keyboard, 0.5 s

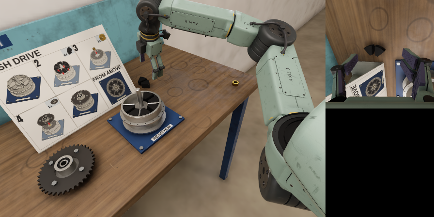R -93 387 674, -16 96 25, 56 29 -77, 98. Base. Camera 492, -7 67 73, 99 10 0

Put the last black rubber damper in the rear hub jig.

> a34 f41 w33 k13 e1 l8
